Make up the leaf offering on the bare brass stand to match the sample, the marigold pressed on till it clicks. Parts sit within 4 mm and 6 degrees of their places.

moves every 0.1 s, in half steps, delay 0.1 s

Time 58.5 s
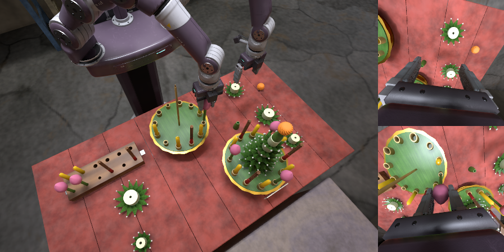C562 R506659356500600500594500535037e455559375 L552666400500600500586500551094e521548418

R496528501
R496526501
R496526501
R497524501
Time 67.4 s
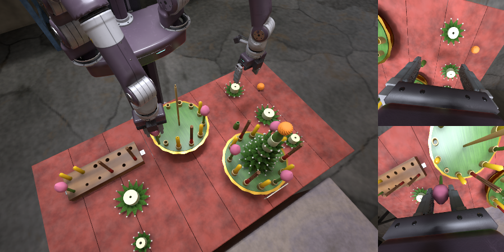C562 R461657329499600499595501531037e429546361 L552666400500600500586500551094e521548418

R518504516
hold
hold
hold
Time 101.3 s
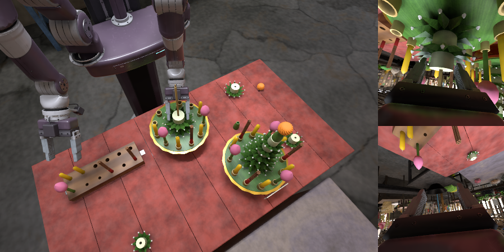C562 R391649299499568427600500498075e392541354 L479679353503568427600500504070e477571385

L501488511
L499470525
L501456530506504500500
L508450530516514501500
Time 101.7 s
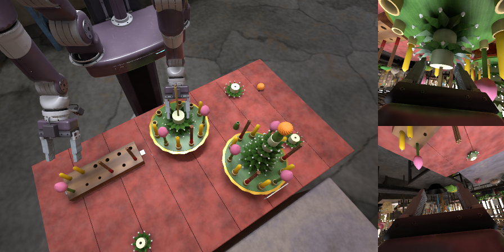C562 R391649299499568427600500498075e392541354 L479677354503568427600500504070e477568387

R501498503 L513452527523520501500
L514460521525522499500
L523462526528522498494
L537462537530518497500
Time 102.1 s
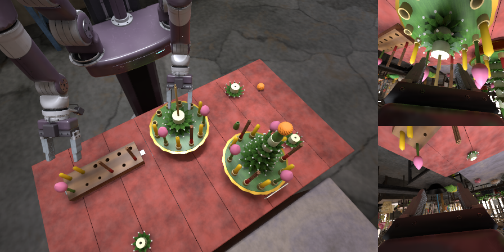C562 R391649299499568427600500498075e392541354 L480666360495578438600500491070e484552397

L555466553526506496500
L572476566518492495500
L579484575509478497500e532478560
L579492577503470499500
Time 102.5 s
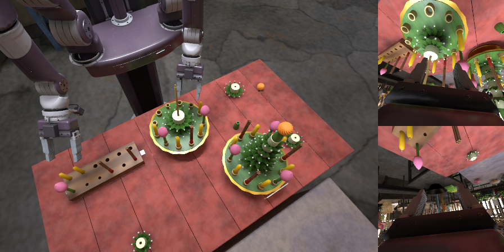C562 R391649299499568427600500498075e392541354 L491659370493588453599500487064e491540409

L577500576498466499500
L574508571496464499500
L573518567494462498500
L573524562493462496500
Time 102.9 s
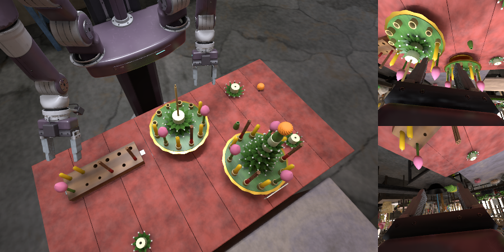C562 R391649299499568427600500498075e392541355 L506659384503587452600501507064e500540420

L571532560493464496500
L569540555491464495500
L569548553491464495500
L568552550490464493500
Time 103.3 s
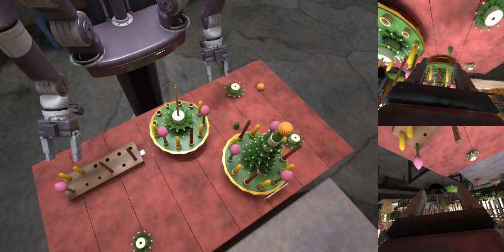C562 R391649299499568427600500498075e392541355 L521665396517584449594501533064e515549427

L565558547490464491500
L564564545490464491500
L562570544490464491500
L562572544491466489500
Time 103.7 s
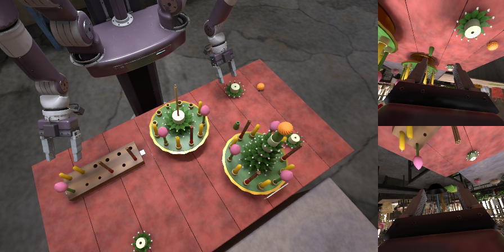C562 R391649299499568427600500498075e392541355 L535677406534579449583501556064e529566435

L560574544491466489500
L555572540491468489500
L542562532494474492500
L526548523497484495500
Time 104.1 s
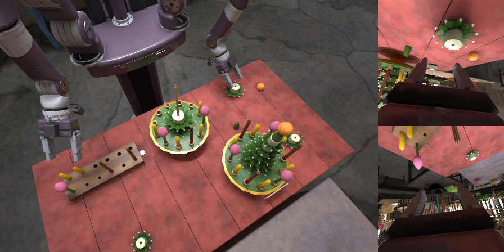C562 R392649299499568427600500498075e392541355 L549694415552571453567501575064e537588442

L513530512499490496500
L502512507
Re501500498 Le471496499
hold
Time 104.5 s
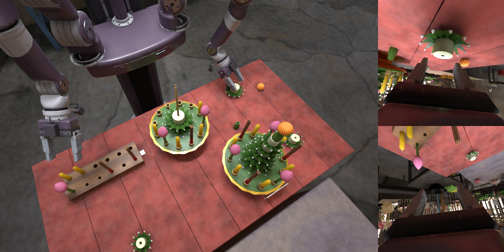C562 R392649299499568427600500498075e393541355 L554703419560568457558500581064e538597443

hold
hold
hold
hold
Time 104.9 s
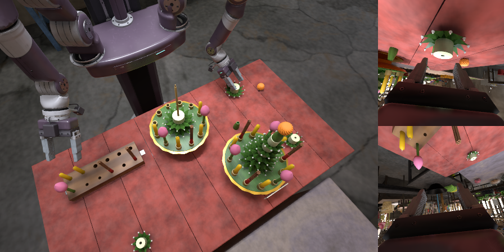C562 R391649299499568427600500498075e393541355 L554703419560568458558500582064e535596443

hold
hold
hold
L500516500
L501532498
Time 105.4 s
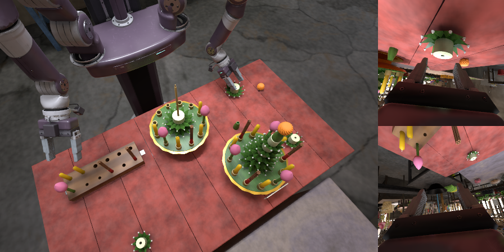C562 R391649299498568427600500498075e393541355 L554703419560568458558500582064e535596443

L501536498
L498530499
L497516501
hold
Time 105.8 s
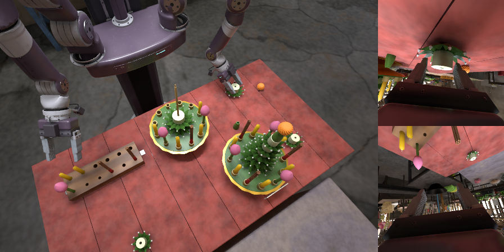C562 R392649299498568427600500498075e393541355 L554710418560568458558500581064e535603442

hold
L498498499500500500460
L500498500500500500460
L499498502500500500460
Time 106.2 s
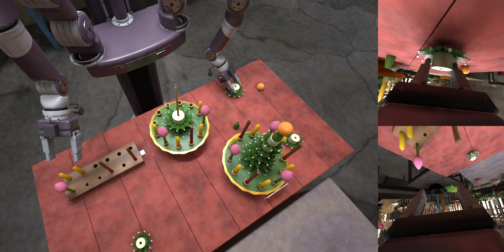C562 R392649299498568427600500498075e393541355 L554711418560568458558500581046e535604442

L499498502500500500490
L498494499500500500490
L495476494500502500490
L489454488500504500500
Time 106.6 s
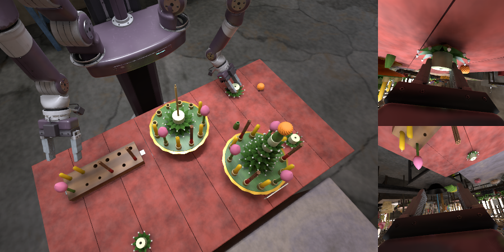C562 R392649299498568427600500498075e393541355 L554710418559568458558500581045e535603442

L480434471498508499500
L470420455498512499500
L463414444498516499500
L460414439498516499500
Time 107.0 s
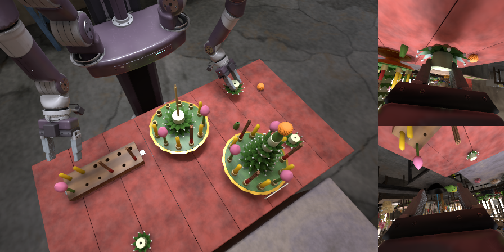C562 R392649300498568427600500498075e393541355 L550697412557569455562500578045e533590437

L461414438498516499500
L461414438498518499500
L460414439498518499500
L460414439498516499500
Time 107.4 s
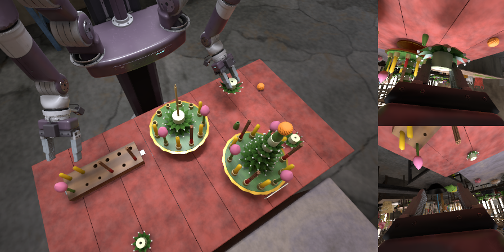C562 R392649299498568427600500498075e393541355 L541677398550569448572500569045e523571425

L463414438498516499500
L463414438500518500500
L464414441500518500500e424418503
Re501500498 L464414441498516499500
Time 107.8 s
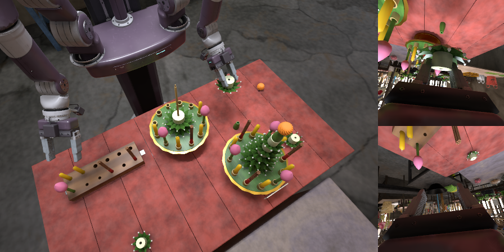C562 R391649299498568427600500498075e393541355 L533658385544569442580499561045e506551421

L464414441497516501500
L463414443499518502500
Re499498504 L463412443498518499500e444446537
Re499500504 L459414443498518499500e454452534
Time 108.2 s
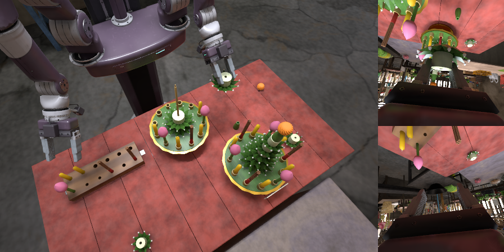C562 R391649299498568427600500498075e393541355 L525640372537569437586500551045e490537427

L453416443499518502500
L445420447499522502500
L433426452498524499500
L421432459498526499500
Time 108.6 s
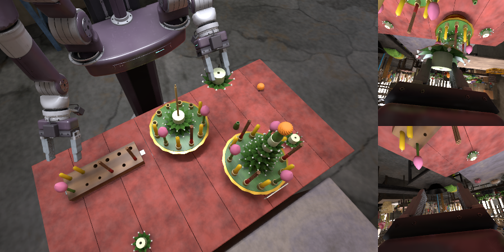C562 R391649299498568427600500498075e393541355 L514622360528568433592500538045e480528436

L406448471500530500500
L394464484499532502500
L392480491497530501500
L397492495499528502500
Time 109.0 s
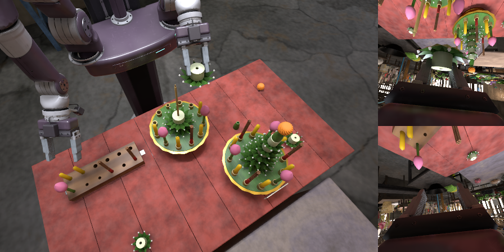C562 R391649299498568427600500498075e393541355 L497613355516568429598499521045e475526446

L416500495499522502500
L440502492499516502500
L467502492
L487500496500504500500
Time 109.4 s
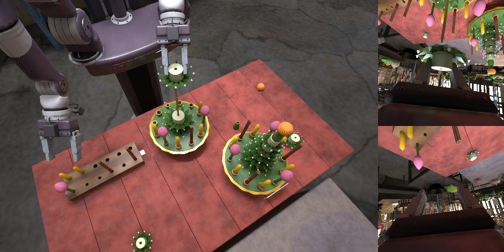C562 R391649299499568427600500498075e393541355 L480612354504568427600500506045e475526448

hold
hold
hold
hold
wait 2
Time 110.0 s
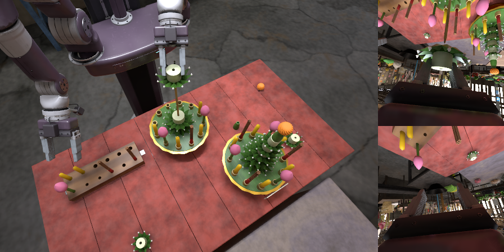C562 R391649299499568427600500498075e393541355 L479613353503568427600500504045e475526447

hold
L502512501
L502526501e502498467
Re499498496 L502528501e501496463
L502524501
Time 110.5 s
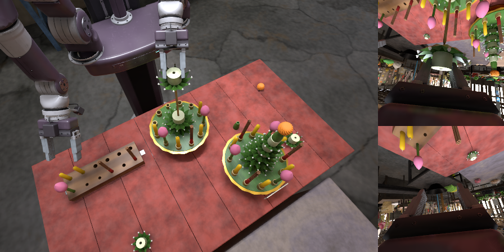C562 R391649299499568427600500498075e393541355 L479616353503568427600500504045e475526444

L501520503
L499516504
L499512502
L501508503
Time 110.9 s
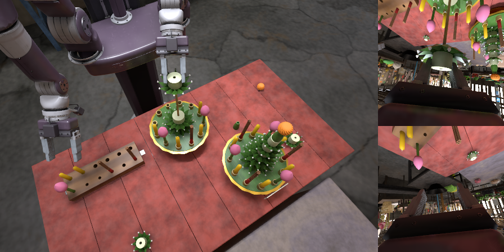C562 R391649299499568427600500498075e393541354 L479621353503568427600500504045e475526438

L501504503
hold
hold
hold
L499522502
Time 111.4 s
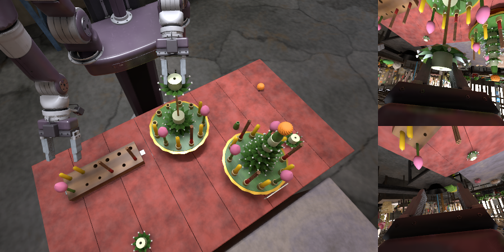C562 R391649299499568427600500498075e393541355 L479622353503568427600500504045e475526437

L499548502
L502566501
L502578501
L500582500
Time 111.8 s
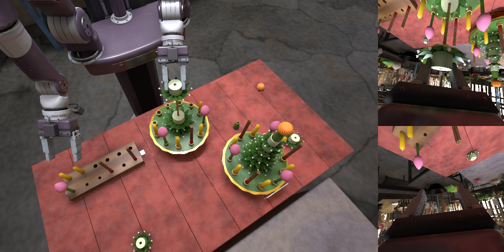C562 R391649299499568427600500498075e392541355 L479631353503568427600500504045e476530427

L500582500
L500582500e505564411
L500584500e505570416
L500578500e504570426
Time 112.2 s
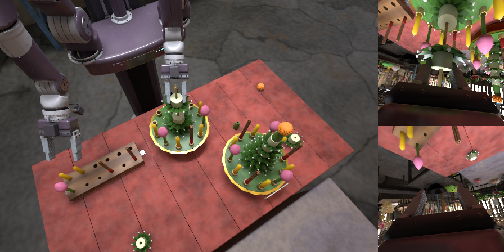C562 R391649300499568427600500498075e393541355 L479650353503568427600500504045e477542407

L500568500
L500550500
L500532500
L500516500
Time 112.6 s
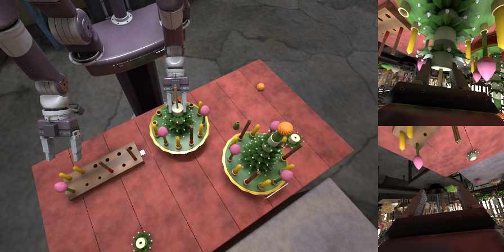C562 R391649299499568427600500498075e393541356 L479665353503568427600500504045e477556393

hold
hold
L500500500500500500519
hold
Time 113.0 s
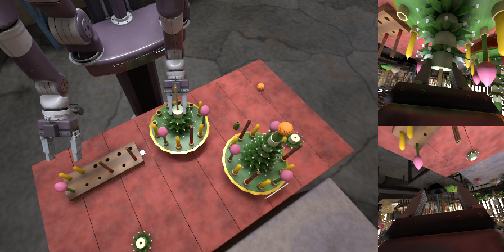C562 R391649299499568427600500498075e393542356 L479667353503568427600500504045e477558392

hold
hold
L500494506
L500476519
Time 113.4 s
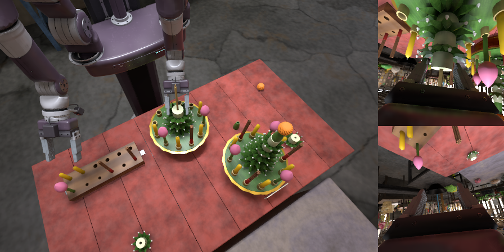C562 R391649299499568427600500498075e393542356 L479667353503568427600500504064e477559392

L503460532504500501500
L517456541516500501500
L533458544529502501500
L543464545535502501500
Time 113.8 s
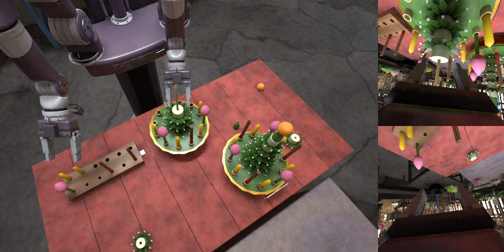C562 R391649299499568427600500498075e393542355 L481659359502574433600500504064e479549399

L552470548537498501500
L568470557535488502500
L581470563529480503500e521458567
L588474567521472500500e518470562
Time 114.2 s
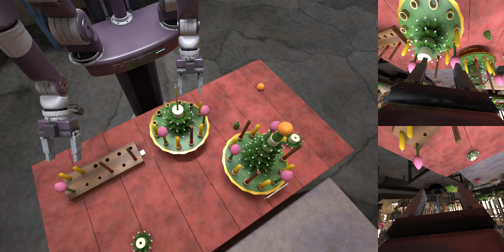C562 R391649299499568427600500498075e392542356 L493652370503588453600501508064e485535414

L593476571513464500500e516478557
L594478567504460499500e514484548
L592482560501460498500e512492542
L589486551495460494500e510496535
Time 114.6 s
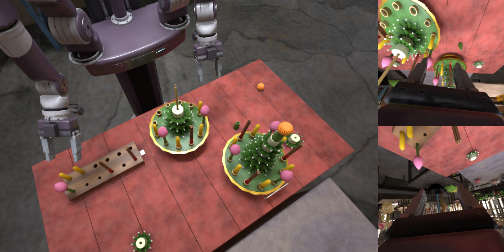C562 R391649299499568427600500498075e392541355 L513648384512591461594502534064e489531425

L587488544492460491500e508504528
L587490537490462491500
L583492530488464490500
L580496525486466485500
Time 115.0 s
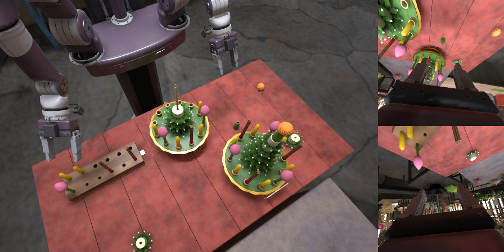C562 R391649299499568427600500498075e392542356 L529647391525588460583501556064e493531431

L581498523484466483500
L578498520486466483500e528518496
L576500519487468481500e540518487
L576502519488468479500e540524487
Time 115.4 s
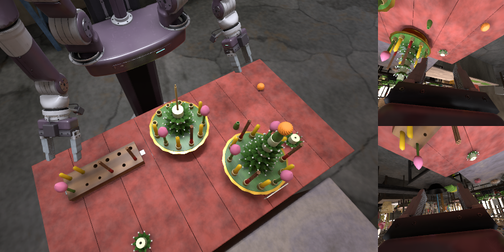C562 R391649299499568427600500498075e393542356 L548646396546579459565501576064e499535432

Re501502503 L569504519489470482500e533528489
L552508516492476485500
L536508513495484488500
L519504508498492493500
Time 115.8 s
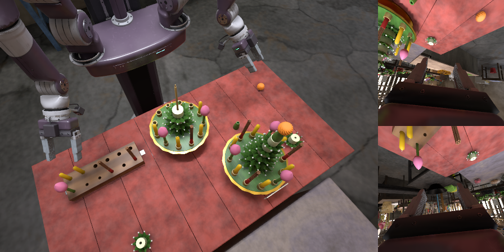C562 R392649299499568427600500498075e393542356 L561648399562570464549500587064e506541429

L505500504499496497500
hold
hold
hold
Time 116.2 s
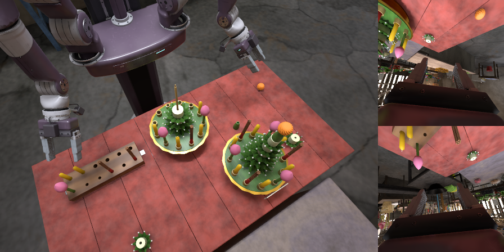C562 R391649299499568427600500498075e393542356 L562649399564568466547500588064e508542428

R499500502 L499500502
R499510502 L499510502e503512499
R499524502e500524494 L499524502e500526500
R499534502e501534496 L500534500e497536501
R500532500e500534500 L500532500e497534501
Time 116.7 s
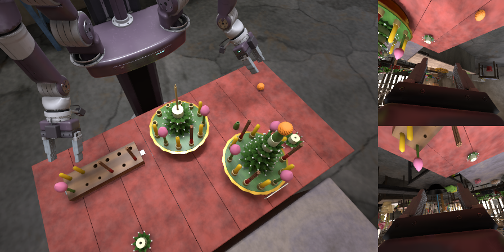C562 R391652300499568427600500498075e393544355 L562652399564568466547500588064e508545428

R498518499e502522501 L497520501e500522500
R497504501e500506500 Le500508500
L499498502
hold
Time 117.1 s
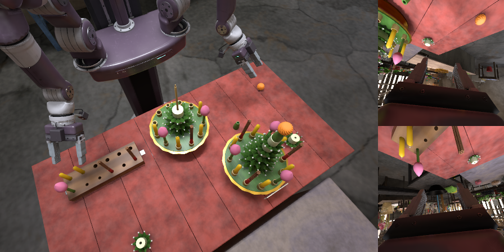C562 R391656299498568427600500498075e392549355 L562657399564568466547500588064e508550428

hold
L499500502
L506498495500502500500
L520494481501508498500
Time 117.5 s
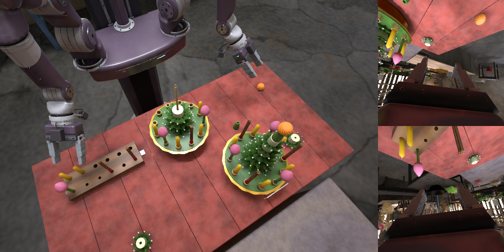C562 R391656299499568427600500498075e392549355 L562656399564568465547500588064e508550428

L537504463499510497494
L554526448498508499500
L563544438500506500500
L566552435
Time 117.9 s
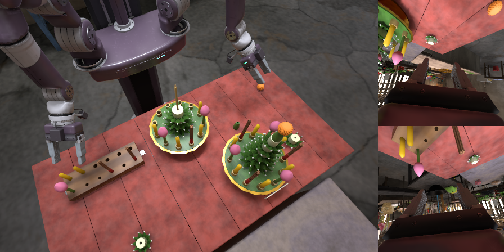C562 R391656299499568427600500498075e392549355 L572660390563568461552500585058e514554425

L564552434
L564552434
L562552435
L562554435
